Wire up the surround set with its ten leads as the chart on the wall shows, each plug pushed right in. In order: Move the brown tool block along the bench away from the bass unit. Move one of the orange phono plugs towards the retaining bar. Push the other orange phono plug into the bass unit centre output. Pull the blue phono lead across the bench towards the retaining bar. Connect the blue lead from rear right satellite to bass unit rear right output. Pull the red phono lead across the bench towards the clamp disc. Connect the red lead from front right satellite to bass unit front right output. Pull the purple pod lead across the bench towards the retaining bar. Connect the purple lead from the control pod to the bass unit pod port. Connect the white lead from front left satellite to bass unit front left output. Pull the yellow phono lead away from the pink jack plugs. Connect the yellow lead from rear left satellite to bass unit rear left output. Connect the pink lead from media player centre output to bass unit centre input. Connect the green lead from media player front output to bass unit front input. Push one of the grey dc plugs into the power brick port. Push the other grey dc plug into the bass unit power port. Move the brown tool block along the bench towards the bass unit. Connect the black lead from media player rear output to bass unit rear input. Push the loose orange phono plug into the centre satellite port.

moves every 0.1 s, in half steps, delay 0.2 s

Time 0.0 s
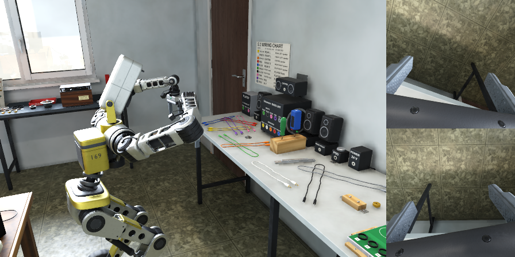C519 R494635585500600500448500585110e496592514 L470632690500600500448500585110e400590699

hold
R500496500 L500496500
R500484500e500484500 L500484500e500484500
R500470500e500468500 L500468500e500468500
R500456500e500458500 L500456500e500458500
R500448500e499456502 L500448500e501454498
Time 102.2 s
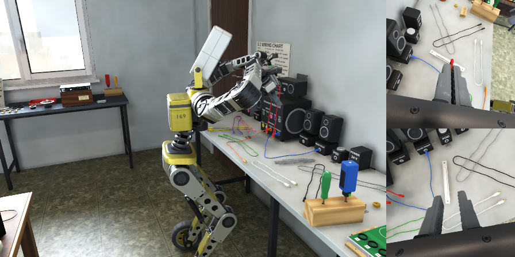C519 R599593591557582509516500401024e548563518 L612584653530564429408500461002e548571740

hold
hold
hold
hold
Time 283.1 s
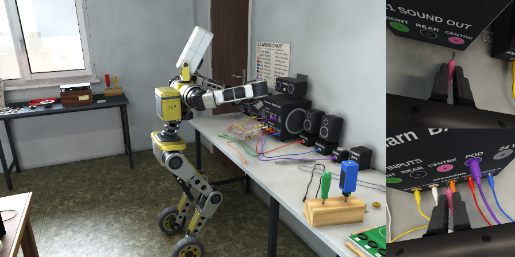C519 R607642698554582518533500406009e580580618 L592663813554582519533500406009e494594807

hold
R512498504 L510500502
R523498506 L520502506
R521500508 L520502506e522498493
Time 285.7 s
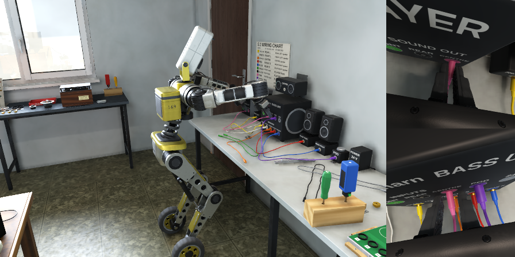C519 R616641701553582518533500406026e581581620 L600664816554582518533500405023e503595803

R496496499 L496496499
R482476495 L483476496
R468452490 L468452490
R461440485e487462484 L460440487
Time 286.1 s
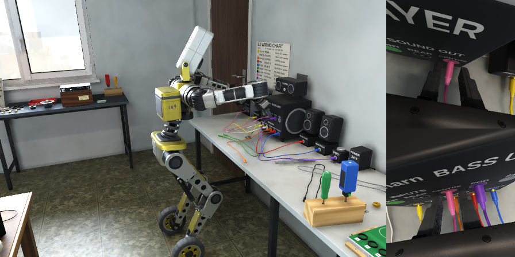C519 R615641701554582519533500406026e581581620 L600663816554582519533500406026e502595803

R463446487 L465446488
R479468492 L479468492
R492490497
hold
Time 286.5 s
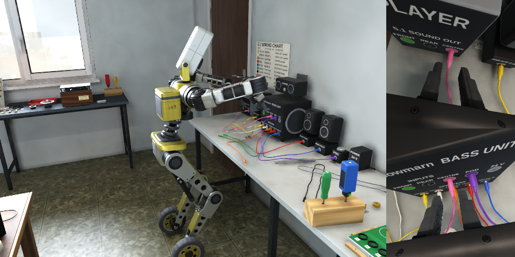C519 R607629698554582519533500406026e579574617 L592651813554582519533500406026e493590807

hold
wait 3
L498502499
hold
L500500500
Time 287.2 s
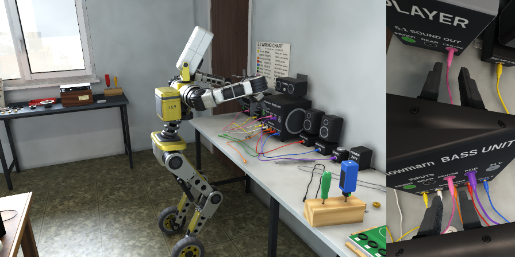C519 R607628698554582519533500406026e578573616 L592651813554582519533500406026e492589807

Le501490498
hold
R497500501500496500500 L495500494500508500500
R492504502500490500500 L484500484500524500500
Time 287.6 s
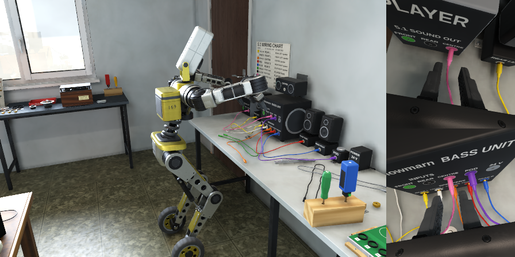C519 R607629698554582519533500406026e578573616 L592651813554582519533500406026e492589807

R484508501500486500500 L476498478500534500500
R483510500500484500500 L474498475500538500500
R484510501500482500500 L475500476500538500500
R484510501500482500500 L475500476500538500500
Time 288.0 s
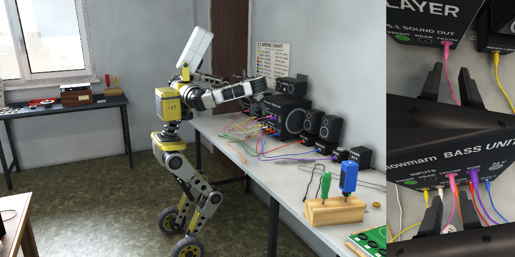C519 R605629698552582522539500408026e578574615 L589651810556582511518500402026e488589808

R483510503500484500500 L475500476500538500500
R484508501500484500500 L475500476500538500500
R484508501500484500500 L475500476500536500500
R484508501500484500500 L475498476500538500500
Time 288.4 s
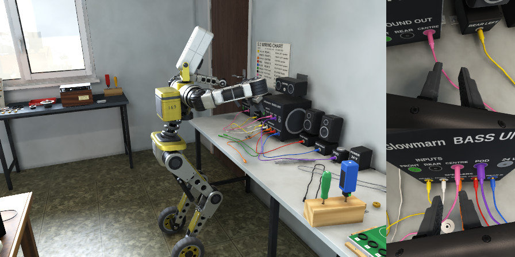C519 R602631699549582529551500414026e578576611 L583650805557582494490500401026e481591810

R484510501500484500500 L475498476500538500500
R484510501500484500500 L475498476500538500500
R484510501500484500500 L475500476500538500500
R484508501500484500500e497500491 L475500476500538500500
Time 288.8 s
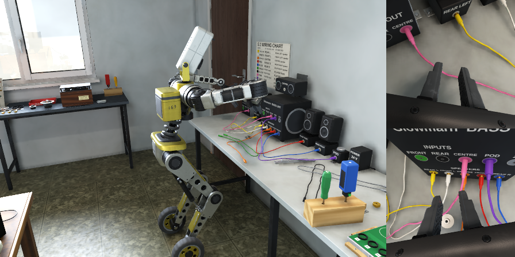C519 R599633699546582535561500421026e577578609 L578650800553582479462500407026e478593810

R484508501500484500500e497500491 L475500476500538500500
R484508501500484500500e497504486 L475498476499536502500
R489508502500486500500e498504489 L481500482499528502500
R494504501 L491500492500514500500
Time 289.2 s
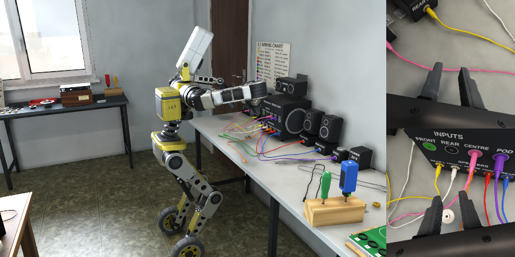C519 R595635699541582540570500429026e577578606 L572650794545582465438501422026e476594810

hold
hold
hold
R494504501500494500500 L490500490500516500500
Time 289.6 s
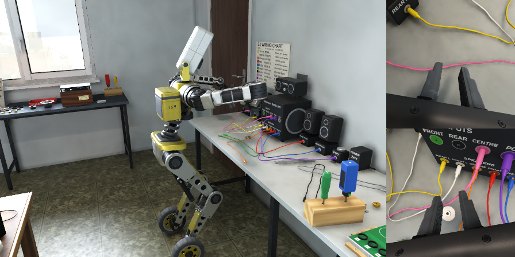C519 R593636700539582542574500433026e577579605 L570650792540582459428500431026e477594810

R486506503500486500500 L480498479500532500500
R484508501500484500500 L475498476500538500500
R484510501502484501500 L474500475500538500500
R484510501500484500500 L474500475500536500500
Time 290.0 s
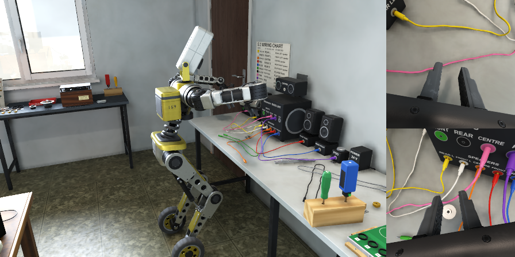C519 R592637700536582545579500438026e576579604 L567650789533582453418500442026e477594810

R484508501500484500500 L475500476500536500500
R483508503500482500500 L475500476500538500500
R483510503500482500500 L475498476500538500500e517494500
R484510501500484500500 L475498476499538502500
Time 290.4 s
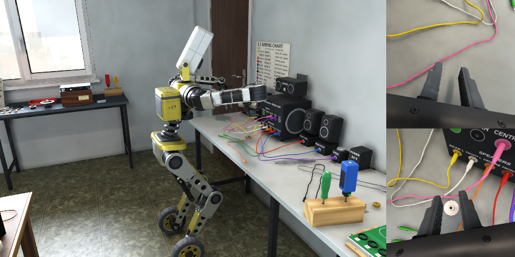C519 R588639700530582549586500448026e576581603 L561650784519582446405500468026e479595810

R484508501500484500500 L475498476500536500500
R484510501499484502500 L475500476500536500500
R484510501499484502500 L475500476500538500500
R484508501500484500500 L475500476500538500500
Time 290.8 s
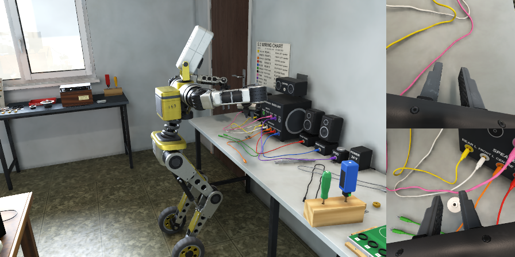C519 R585641701523582552592500460026e576582601 L556649778503582443400501495026e482594810

R484508501500484500500 L475498476500538500500
R484508501500484500500 L475498476502536501500
R484510501502484501500 L475500476502536501500
R484510501500484500500 L475500476500536500500
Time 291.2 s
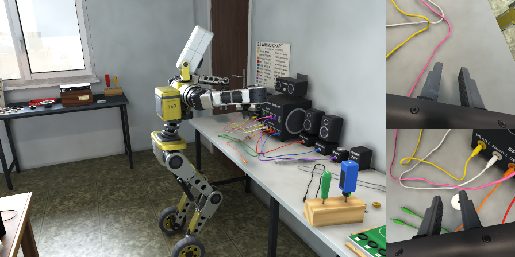C519 R581643701517582554596500471026e576583600 L550649773487582445403501524026e486594809

R484508501500484500500e500502500 L475498476499538502500e518492495
R483508503500484500500 L475498476499538502500
R484508501500484500500 L475498476500536500500
R484510501500482500500 L475500476500536500500
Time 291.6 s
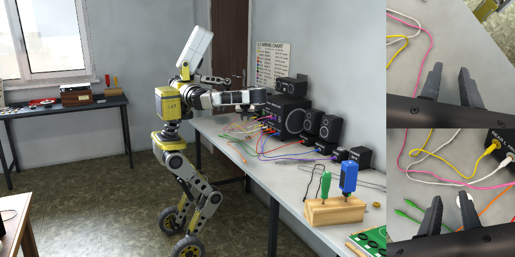C519 R578645701510582556599500483026e575584600 L545649768471582451414500551026e490594808

R484508501500482500500 L475500476500538500500
R484508501500484500500 L475500476500538500500
R483510503500484500497 L474498477500536500500
R483510503500484500497 L475498476500536500500
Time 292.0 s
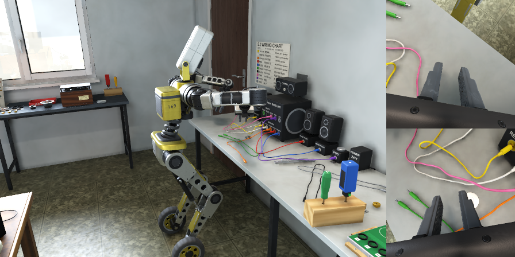C519 R574647702502582557600500496026e576585600 L539649762458582461432500573026e494594807

R484508501500484500500 L475498476500538500497e522492489
R484508501500484500500 L475498476500538500500
R484508501500484500500e502500504 L475498476500536500500
R484508501500484500500e502500504 L475500476499536502500
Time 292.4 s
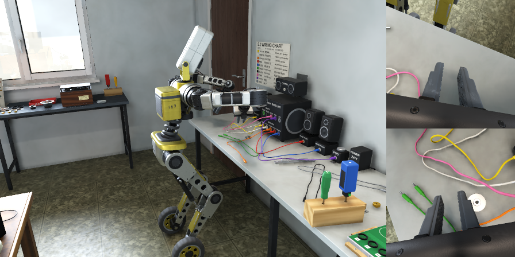C519 R571649702495582557600500509023e576586601 L534648757449582474455500589023e498593805

R484510501500484500500e503504507 L475500476499536502500
R484510501500484500500e503506509 L475498476500536500500
R484508501500484500500 L475498476500538500500
R484508501500484500500 L475498476500538500500
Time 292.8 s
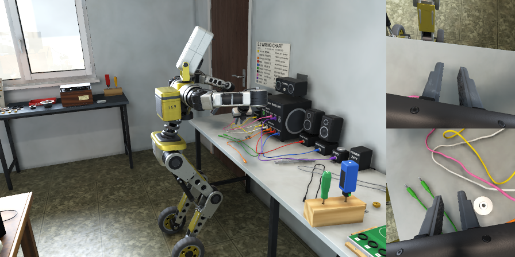C519 R567651703488582556598500521023e577587602 L528648752444582489481500598023e503593803

R484510501500484500500 L475500476500536500500
R484510501500482500500 L475500476500536500500e531486480
R484508501500482500500 L475498476500536500500e533470477
R483508500499484502500 L475498476500536500500e534472475
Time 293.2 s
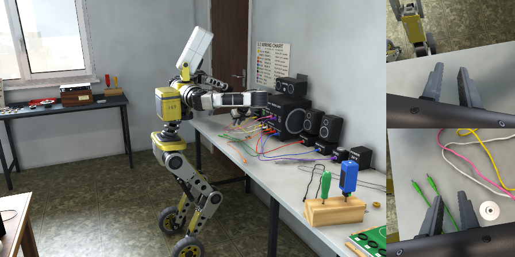C519 R564653703482582554594500533023e577589603 L523648746443582506510500600023e509593800

R483508503500484500500 L475498476500538500500
R483510503500484500500 L475500476499538502500e535490471
R484510501500484500500 L475500476499536502500e534480468
R486508500500484500500 L475498476500536500500e536478462
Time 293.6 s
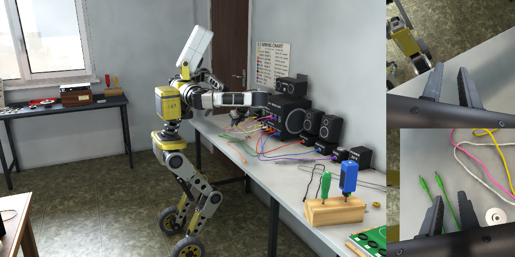C519 R560655703475582551589500545023e579590606 L517648741447582522538500592023e517588794

R484508501500484500500 L475498476500536500500e536484462
R483510503500484500500 L475500476500536500500
R486508503500486500500 L477498477500534500500
R491504499500492500500 L485498487500522500500
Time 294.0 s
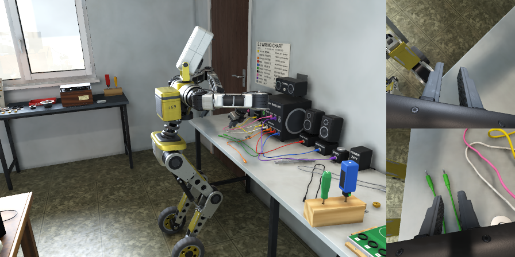C519 R557657704468582547583500556023e579592608 L512648736455582536562500578023e525584786

R497502501500496500500 L495500497
hold
R500500500
R499502502
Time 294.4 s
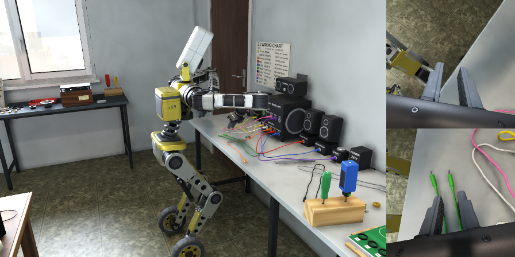C519 R555658704466582545580500560023e580594609 L509647733461582542572500569023e529584780

R487518518
R476536532500498500500
R473542535 L500500500
R476542532500498500500
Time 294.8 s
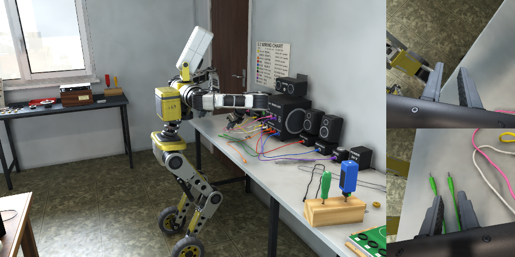C519 R553661706465582545580500561023e580594612 L509647733460582541572500570023e529584780

R481542524
R490538515e503516524
R497528505e501510513
R500520500e501506503
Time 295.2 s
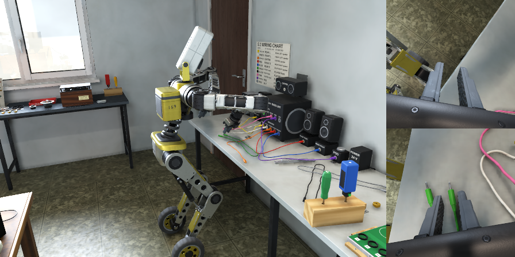C519 R548670713465582545579500562023e582599621 L509647733460582541572500570023e529584780

R500512500
R500506500
hold
R500502500500500500477
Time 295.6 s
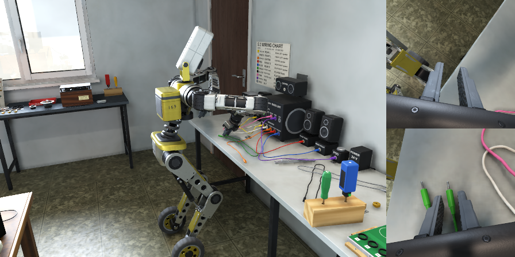C519 R548674713465582545579500562023e582601623 L509647733460582541572500570023e529584780

hold
hold
hold
R503484495500498500500
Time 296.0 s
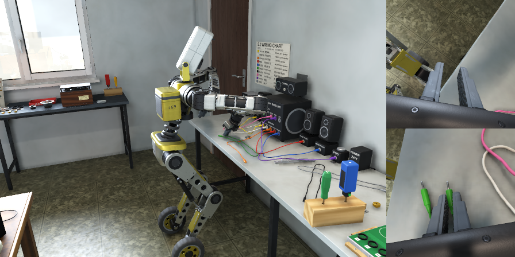C519 R548674713465582545579500562009e582601623 L509647733460582541572500570023e529584780

R510452485
R522432469500494500500
R532434447500488500500
R541440431500484500500 L517504485
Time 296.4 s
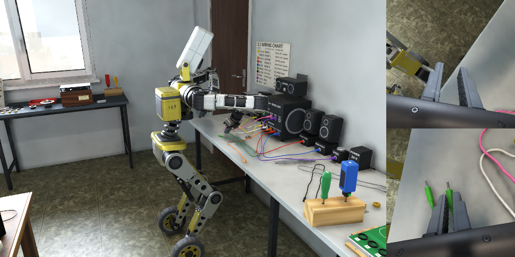C519 R550667711464582545578500563009e582599620 L509647733460582541572500570023e529584780

R546446423499480502500 L548512458
R549450419499480502500 L568518440
R550450418500480500500 L573520436e540510432
R550450418500478500500e472480446 L573520436e535488425
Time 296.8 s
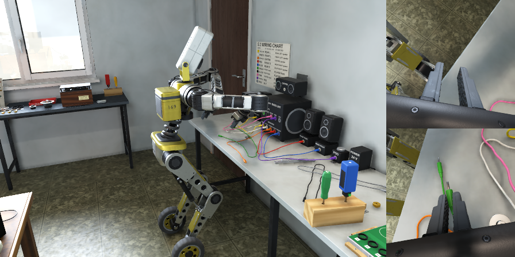C519 R559654695459582540569500572009e578594605 L516649727460582541572500570023e532585776

R550450418500478500500 L575520438e531490420
R550452418499480502500 L576520436e526506428
R550452418497480501500 L576520436e522520426
R547454425498480499500 L569518443e517522429
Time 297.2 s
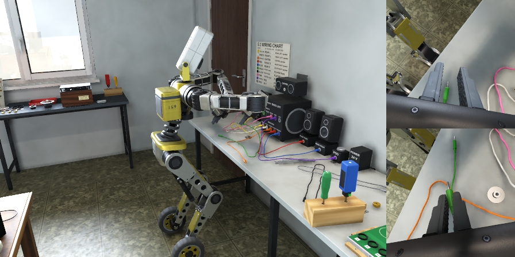C519 R570643677453582533557499582009e572591592 L532653713460582542572500570023e540585760

R540460435500484500500 L559516451e512518438
R527474453499488502500 L538512466
R512488479 L517506485
hold
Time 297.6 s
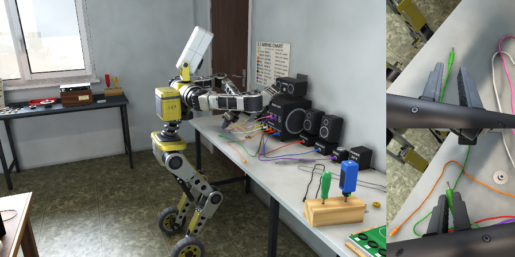C519 R579634662449582527546499589009e568588587 L546657701460582541572500570023e544590745

R501500503
hold
hold
hold
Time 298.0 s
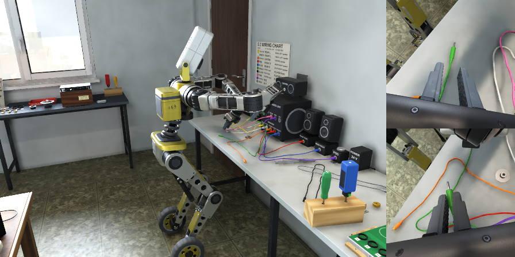C519 R580633660448582526545500589009e568588586 L547657701460582541572500570023e545591742

hold
hold
L487518515
L473538532
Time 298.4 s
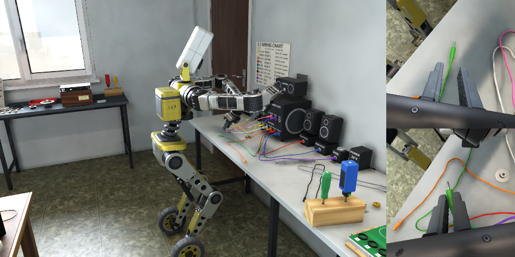C519 R580633660448582526545500589009e568588586 L547657701460582541572500570023e545591742

L469546537
L474546531
L482544519
L489538512
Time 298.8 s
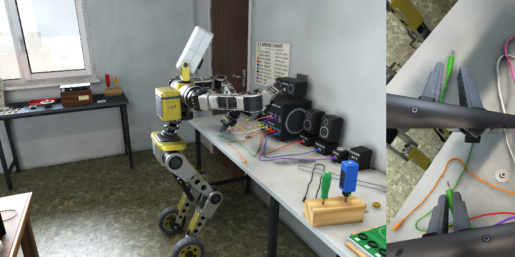C519 R580633660448582526545500589009e568588587 L542665707460582541572500570023e544593748

L495528507
L499520502
L500512500
L500506500
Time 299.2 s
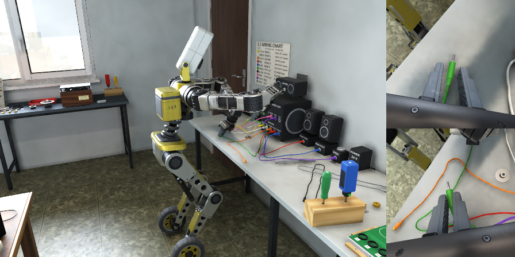C519 R580633660448582526545500589009e568588586 L540673709460582541572500570023e544598750

L500504500
L500504500500500500477
hold
hold
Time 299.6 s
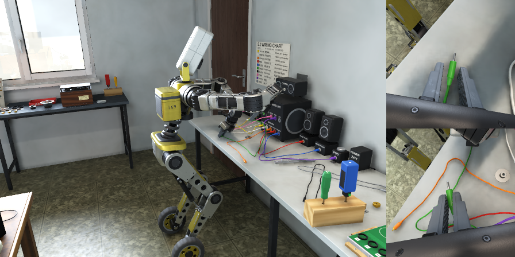C519 R580633660448582526545500589009e568588586 L540674709460582541572500570022e544599750

hold
R502492501500504500500 L504484501
R502474504500512500500 L508452498500496500500
R502462508498518499500 L508424498500488500500
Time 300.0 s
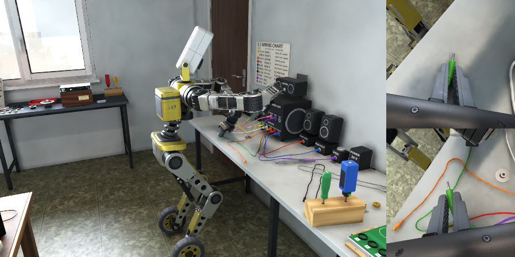C519 R580633660448582526545500589009e568588586 L540673709460582541572500570009e544599749

R502458508500520500500 L508414506500476500500
R504458508500520500500 L508416513500468500500e488452538
R504460508500520500500 L509420516500464500500e485454539
R502460508500520500500 L507426517500464500500e483458539
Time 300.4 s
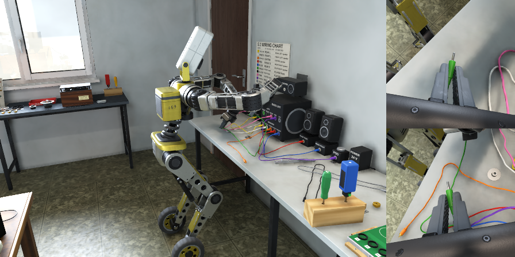C519 R580625662453582532557500582009e566586585 L542657710456582535562500578009e543591753

R502460508500520500500 L505428518499462502500e480462540
R502458508500520500500 L505426518501462503500
R503460509500520500500 L506428519502462501500
R504460508500520500500 L506428519500464500500
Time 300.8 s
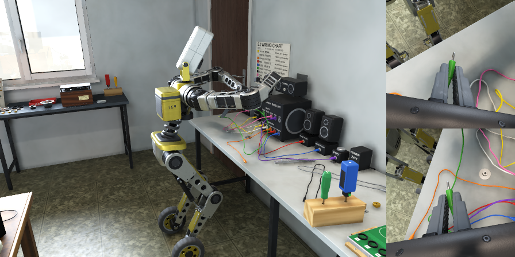C519 R581616664458582539569500573009e564584583 L543641713447582521538500593009e539582763

R503462509500520500500 L506428519500464500500
R502462511500520500500 L507428517500462500500e471464531
R502464511500520500500 L506428516500462500500e468460529
R504466512500520500500 L505428518500464500500
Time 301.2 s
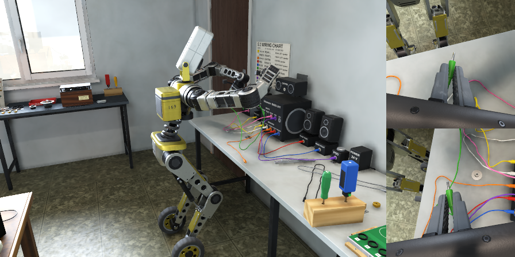C519 R582607666465582545579500561009e563581583 L545625718444582506510500599009e533575771

R504468515500520500500 L506428519499464502500
R504468515500520500500 L508430520501462503500
R504470515501518498500 L507434522502462501500
R505474518501518498500 L508440527500464500500e464474524
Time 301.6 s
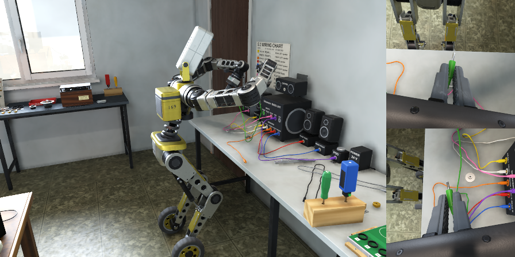C519 R582599669472582550588501548009e563579583 L546609722444582489482501598009e526567777

R504476522500520500500e498480506 L509448533500464500500e463476525
R505478525500520500500 L511454537500464500500e463484525
R505478525500520500500 L512460542500462500500e465490527
R505482525502520501500 L513466548500462500500e463494528
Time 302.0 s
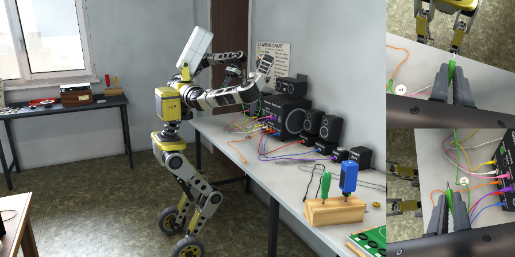C519 R583594673480582553594500535009e563575584 L548596728449582474455500589009e519562783

R507484529502520501500 L515472552500464500500e465496527
R507488529500520500500 L514480556500464500500
R506490531498520499500 L516486562500464500500
R506492533500520500500 L518494566500464500500
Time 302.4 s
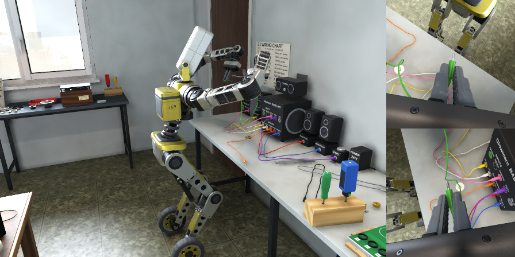C519 R584590679488582556598500520009e563572586 L551589739458582460432500573009e511560788

R507494536500520500500 L520498570502462501500
R505496528501514498500 L516500555502470501500
R503498514501506498500 L506500526
L502500504501498498500
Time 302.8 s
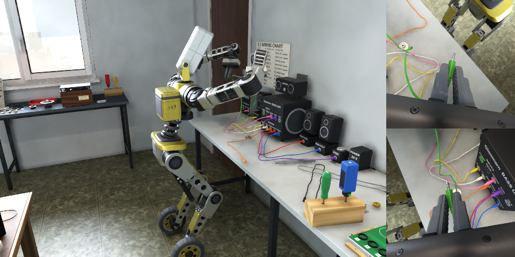C519 R586588686497582557600500506009e565568591 L555587753470582450414500551009e504562794

L501500498
hold
R501500503500502500500 L501500506500498500500
R503500517500508500500 L508500530500484500500
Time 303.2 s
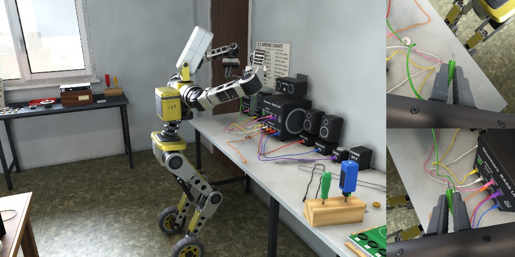C519 R586588687498582557600500504009e565568591 L555587755472582450413500549009e503563795

R506502531500516500500 L515500559500470500500e479502512
R507504536500520500500 L519500574500464500500e475502512
R507504536500520500500 L520500572500462500500
R508506535500520500500 L519500571500462500500
